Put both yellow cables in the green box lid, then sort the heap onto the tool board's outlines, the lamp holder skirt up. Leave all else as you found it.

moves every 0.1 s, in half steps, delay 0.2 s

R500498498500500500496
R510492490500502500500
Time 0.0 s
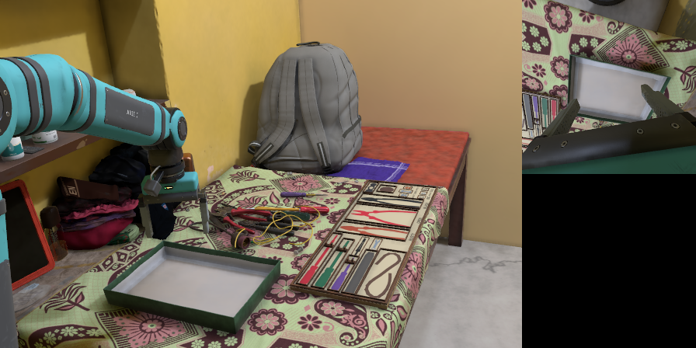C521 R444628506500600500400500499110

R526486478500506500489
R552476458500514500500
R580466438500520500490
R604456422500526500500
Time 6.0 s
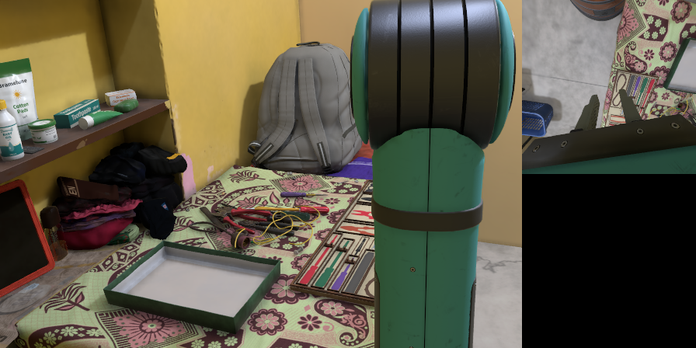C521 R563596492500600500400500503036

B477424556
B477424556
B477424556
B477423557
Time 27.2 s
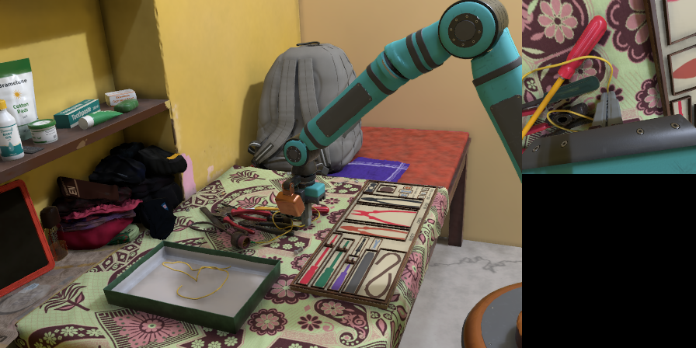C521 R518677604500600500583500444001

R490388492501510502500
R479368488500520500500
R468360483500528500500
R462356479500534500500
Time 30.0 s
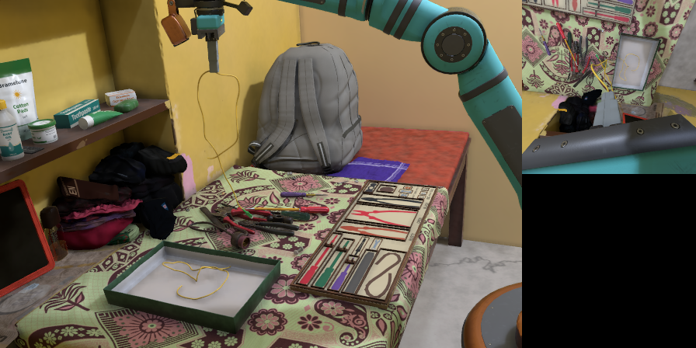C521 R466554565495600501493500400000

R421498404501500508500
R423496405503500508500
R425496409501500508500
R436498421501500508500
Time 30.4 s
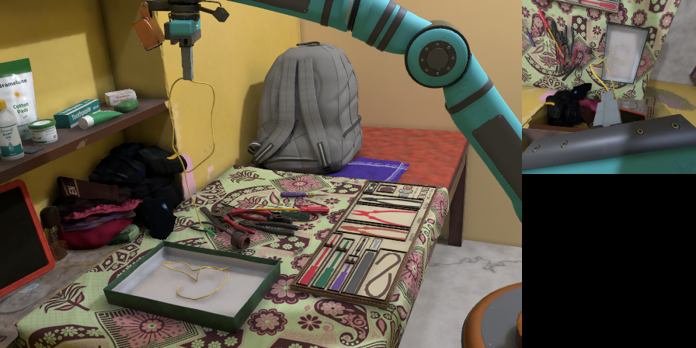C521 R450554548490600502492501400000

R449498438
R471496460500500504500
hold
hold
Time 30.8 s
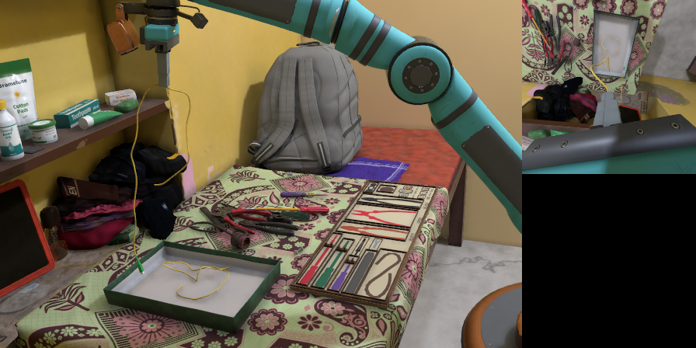C521 R441554537487599502492501400000

R504496498
hold
hold
hold
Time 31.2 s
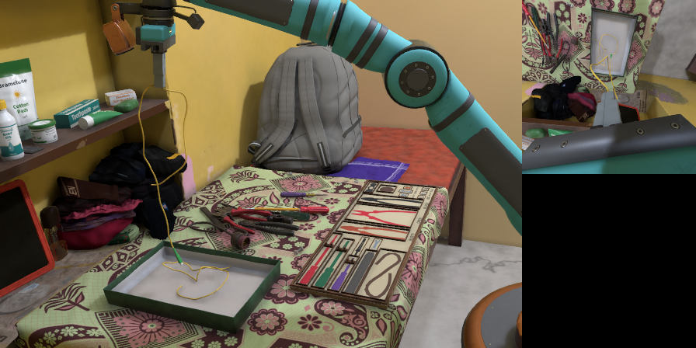C521 R440555536487599502492501400000

hold
hold
hold
hold
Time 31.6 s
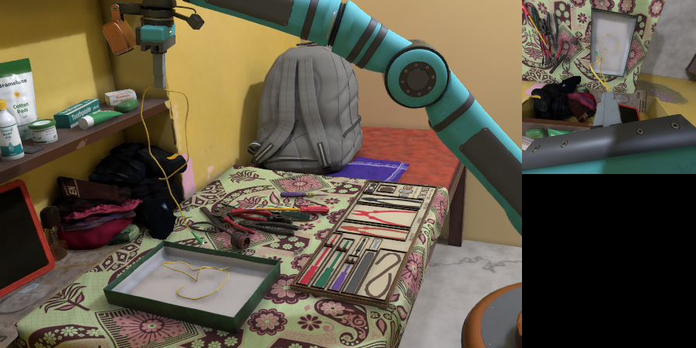C521 R440555536487599502492501400000

hold
hold
hold
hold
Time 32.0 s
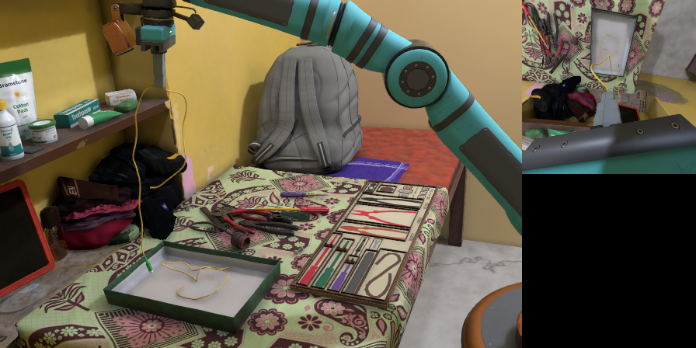C521 R440555536487599502492501400000

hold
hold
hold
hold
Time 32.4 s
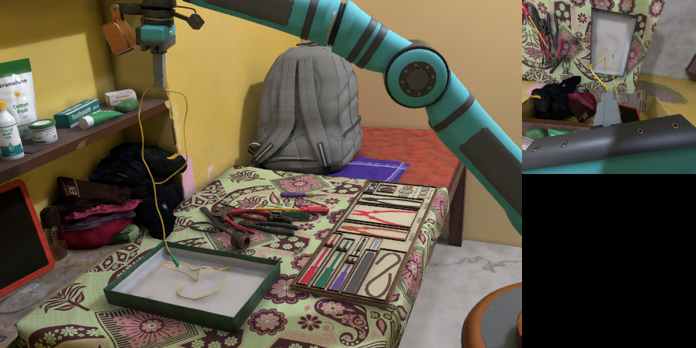C521 R440555536487599502492501400000

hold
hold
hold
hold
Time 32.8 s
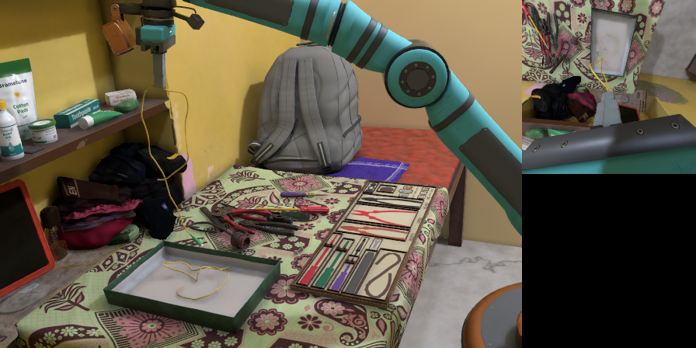C521 R440555536487599502492501400000

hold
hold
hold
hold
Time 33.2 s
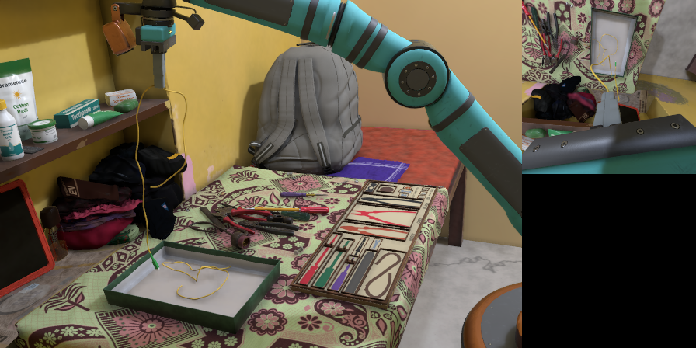C521 R440555536487599502492501400000

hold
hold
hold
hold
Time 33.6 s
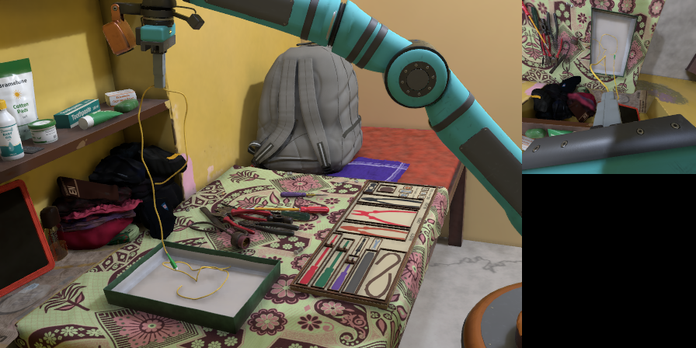C521 R440555536487599502492501400000

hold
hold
R502500498500502500500
R502518496500510496500
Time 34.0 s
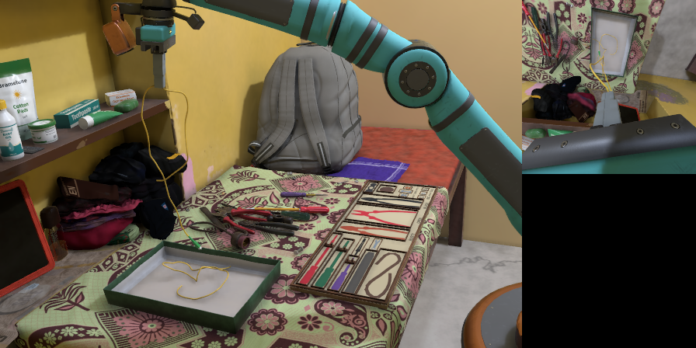C521 R440555536487599502492501400000

R500544494499522492500
R497584492497538488500
R495616491494550485500
R502636489493552485500
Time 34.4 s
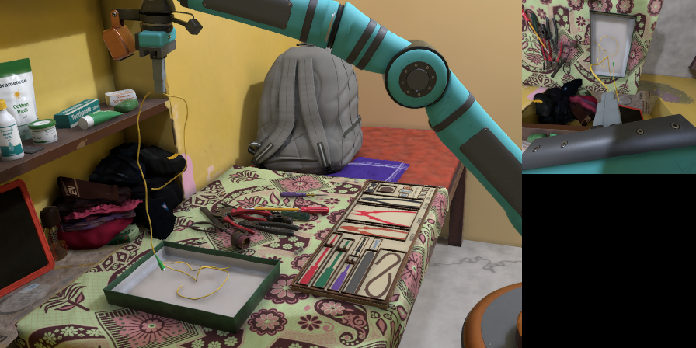C521 R440561536490600503482501402000

R509644487494544485500
R523640486497530491500
R531636485
R535632486
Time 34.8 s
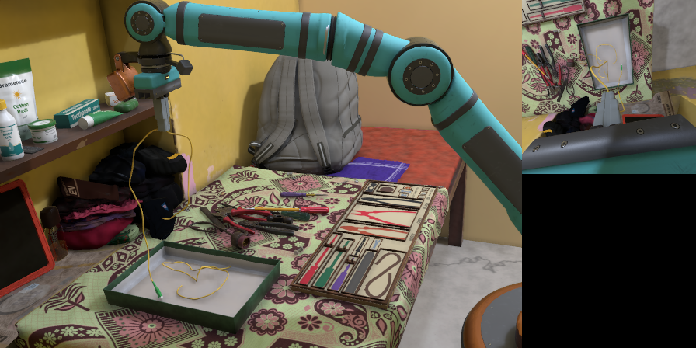C521 R440581534499600501459500409000

R538628486
R538628488
R538628488
R538628488
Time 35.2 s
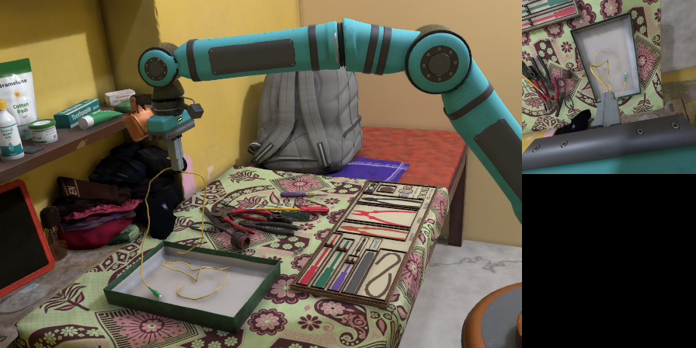C521 R446606532500600500455500410000

R538626488
R538626488
R538628488
R538628486
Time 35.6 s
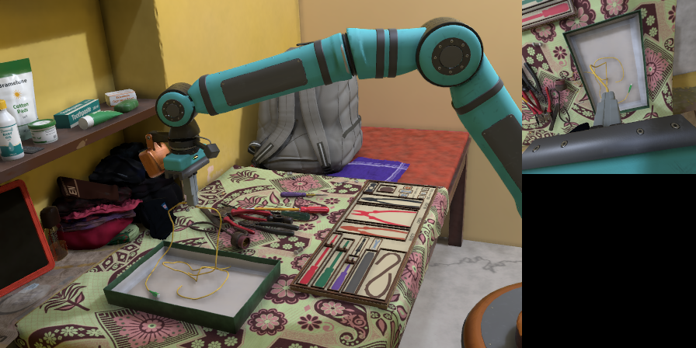C521 R452628530500600500455500410000

R538628486
R538626486
R537626488
R533624490
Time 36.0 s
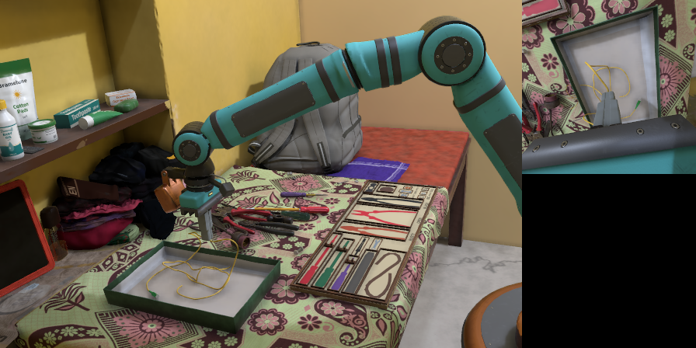C521 R457649528500600500456500410000

R529618490
R521598492
R515574495
R510542497
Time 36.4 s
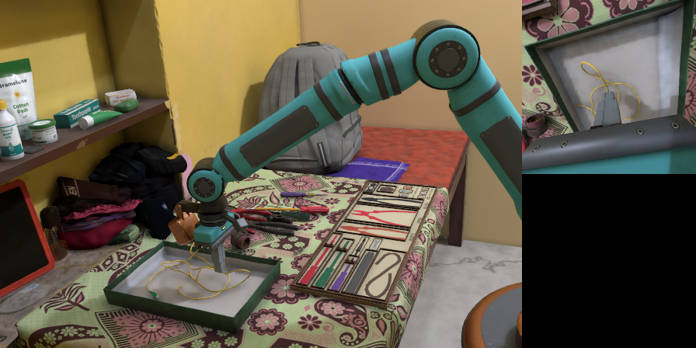C521 R462668527500600500456500410000

hold
R502504499
hold
hold
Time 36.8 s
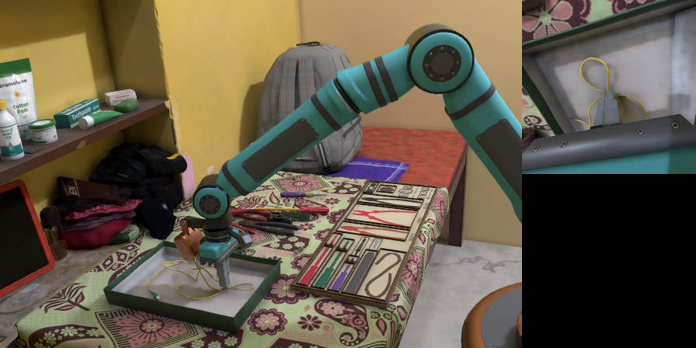C521 R463675526500600500456500410000

hold
hold
hold
hold
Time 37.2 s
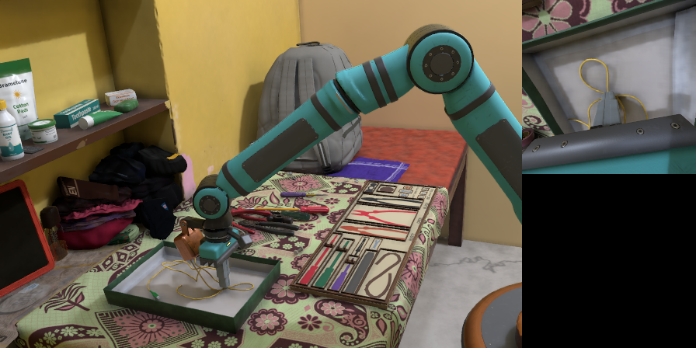C521 R463675526500600500456500410000

hold
hold
hold
hold
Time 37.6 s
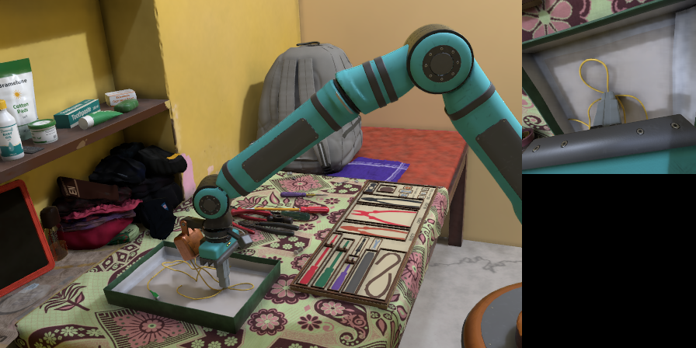C521 R463675526500600500456500410000

hold
R502496499500500500514
hold
hold
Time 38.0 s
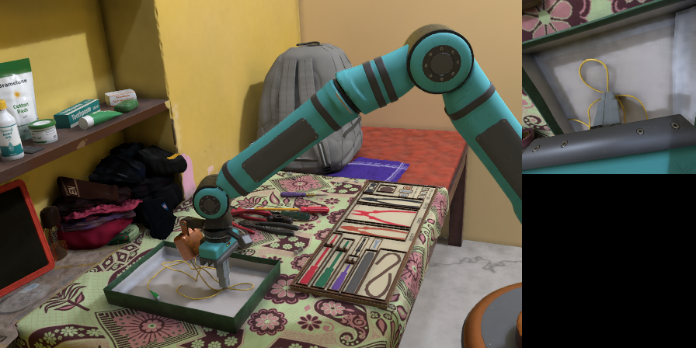C521 R463675526500600500456500410000

hold
R502496499
R502478499
R502454499
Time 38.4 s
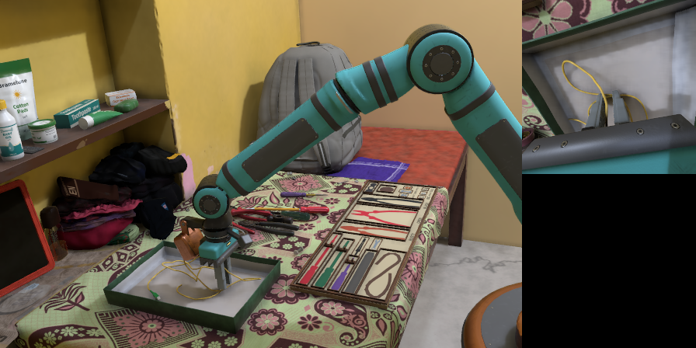C521 R463675526500600500456500410014

R509418504500502500500
R522390513500504500508
R551388539500508500500
R582404564500510500508
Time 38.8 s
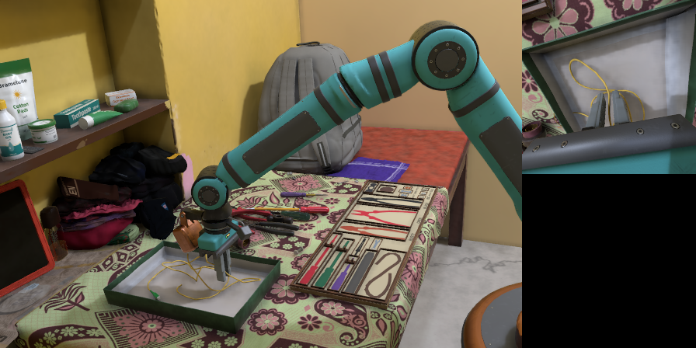C521 R464665527500600500455500411022

R609438588500514500500
R622466600500516500508
R628486605500518500500
R629496607500518500508
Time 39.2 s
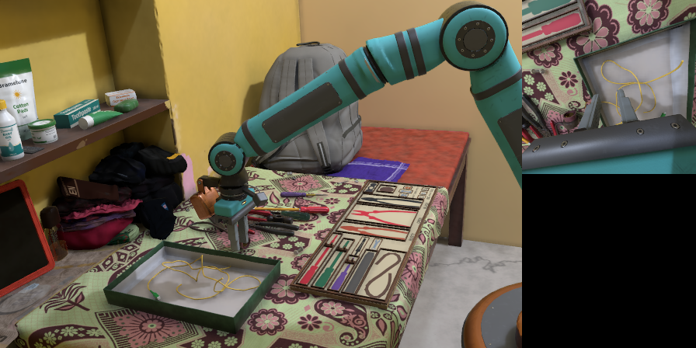C521 R479653540500600500449500414038

R629502606500518500500
R626514601500516500500
R605540582500514500500
R579568563502510499500
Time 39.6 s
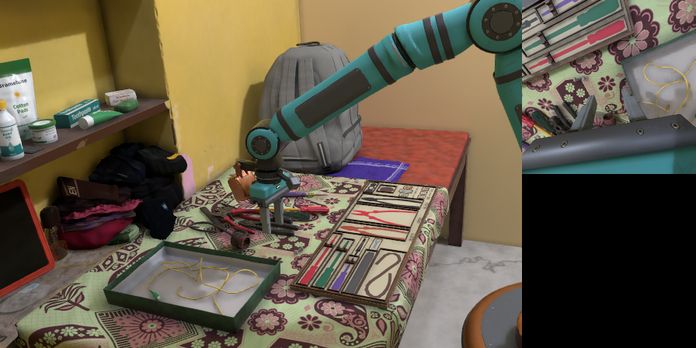C521 R497653555499600499441499419046

R548578539
R525570518502502499503
R511544507
hold
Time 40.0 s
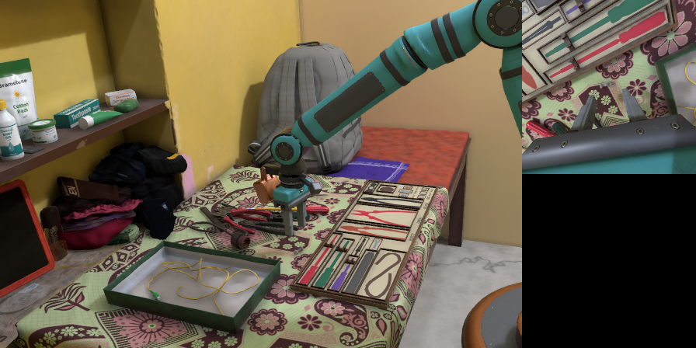C521 R510665565500600499437499423049

hold
hold
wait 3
R500508497500500500497
R500522497500498500500
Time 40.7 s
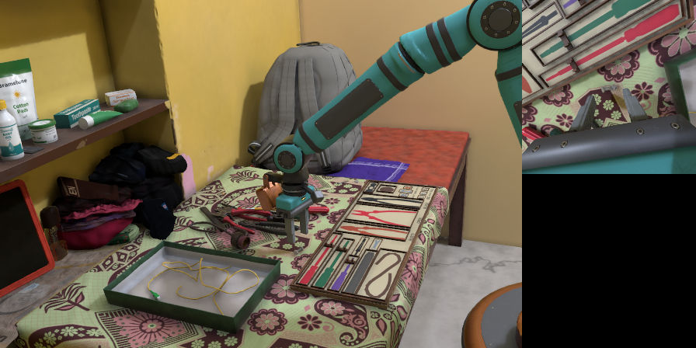C521 R510668566500600500437500423049

R500538497502498499497
R499546498
R500544497500498500500
R502536499
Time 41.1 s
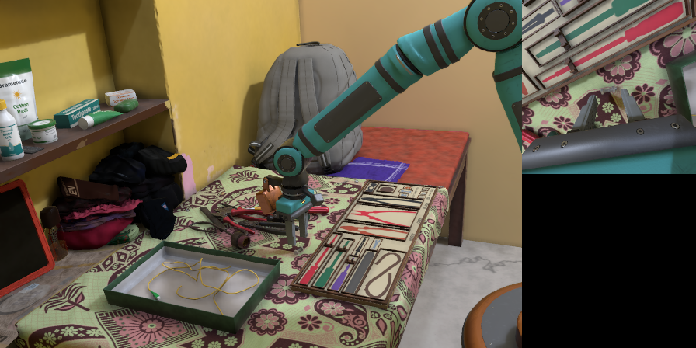C521 R510672565500600500437500422043

hold
hold
R502500499500500500497
hold
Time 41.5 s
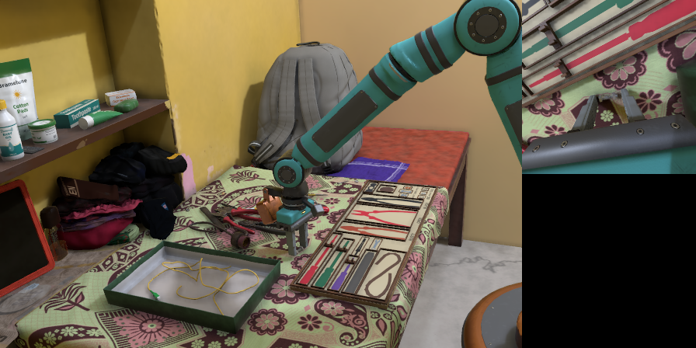C521 R510678565500600500438500422043

R502498499500500500497
hold
R502498499501500502497
hold
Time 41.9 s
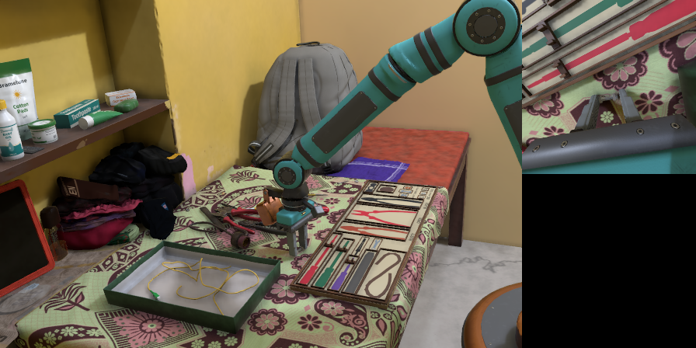C521 R510678565500600500438500422037

R502496499500500500497
hold
R500496500500500500497
hold
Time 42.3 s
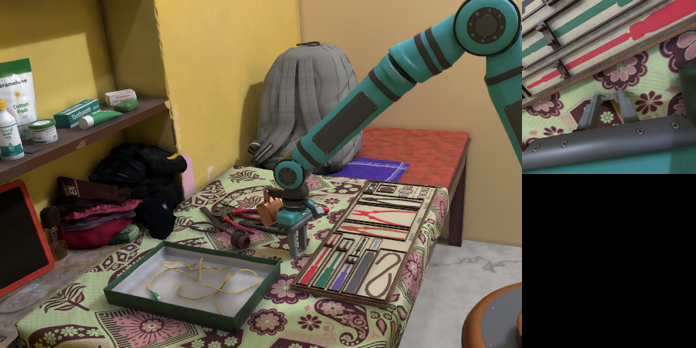C521 R510678565500600500438500422032

R502490499
R502474499500500500497
R502454499
R502436499
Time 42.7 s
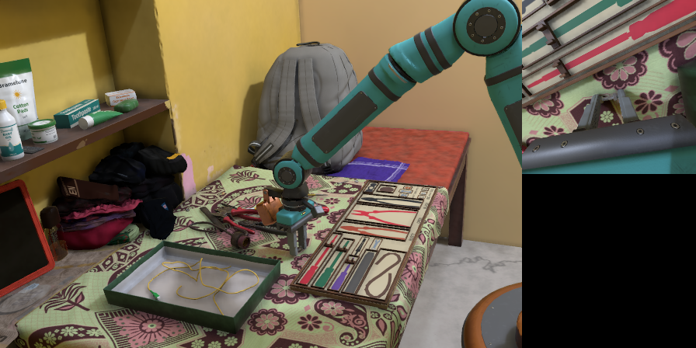C521 R510678565500600500438500422032

R502432499
R502438499
R502456499
R500474500
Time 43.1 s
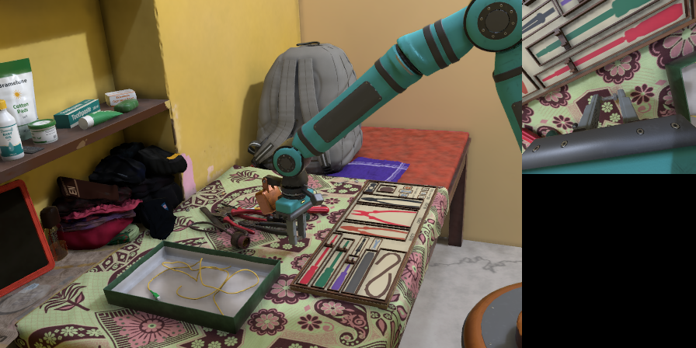C521 R510668565500600500438500422032

hold
R503494500
hold
hold
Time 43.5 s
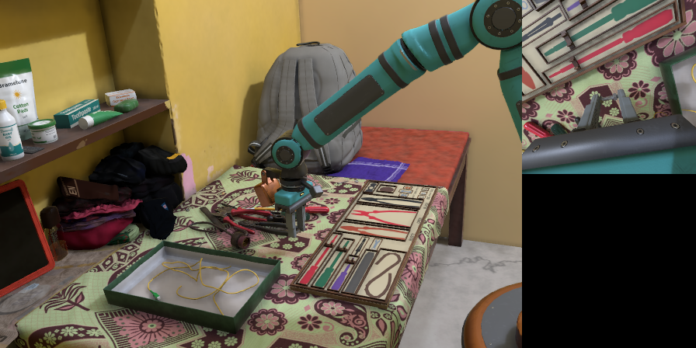C521 R510664565500600500438500422032

hold
R503476500
R509458505500504500500
R535452528500516500500
R568464556500528500500
R598480583500540500500
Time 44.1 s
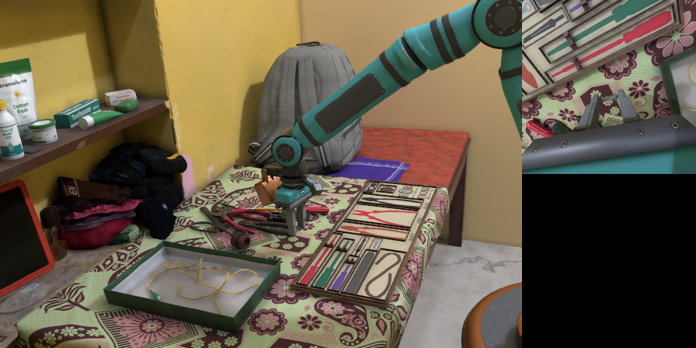C521 R510662566500600500438500422032

R616490597500548500500
R621494605503552500500
R625496606503552500500
R626498606503552500500
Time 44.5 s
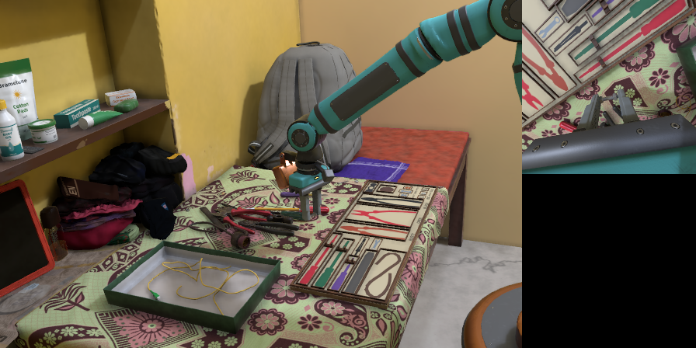C521 R525658579500600499421499438032

R627498607501552498500
R626498609501552498500
R627498609501552498500
R627498609501554498500
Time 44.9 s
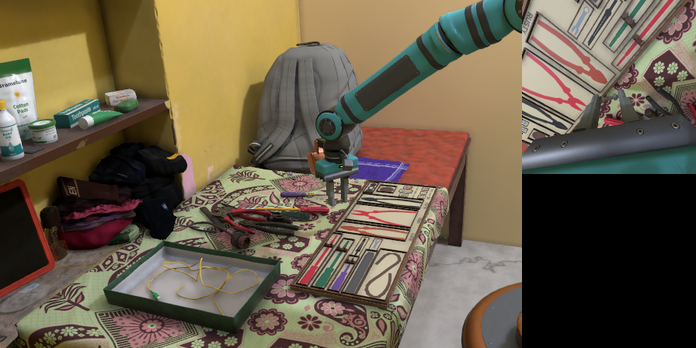C521 R543657594500600500408500461032

R627496608502554499500
R626498609502554498500
R628498608502552498500
R627498609502552500500
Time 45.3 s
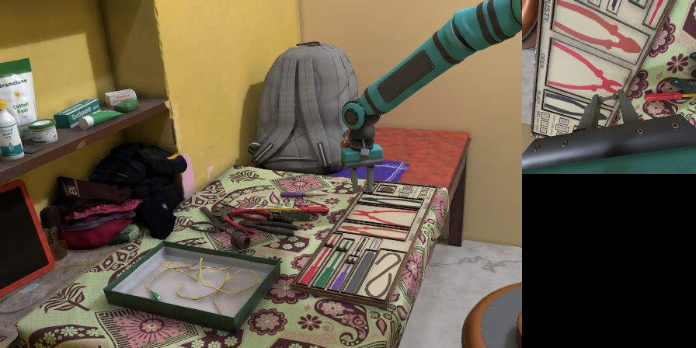C521 R563658612500600499401500490032

R625498608502552500500
R624502606502552500500
R616514599502548498500
R592538578501538498500
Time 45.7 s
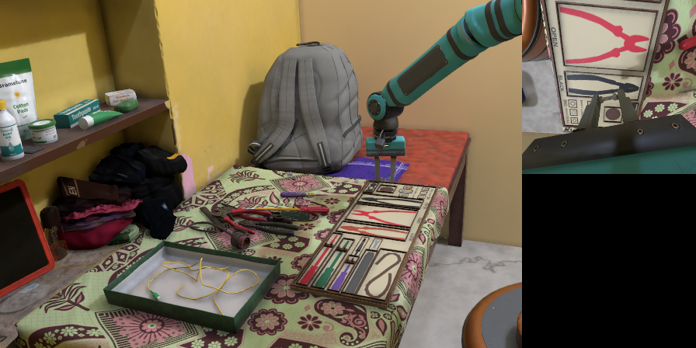C521 R584658630500600500402500519032

R564558556501526497500
R536566528
R517560512502506499500
R506538504
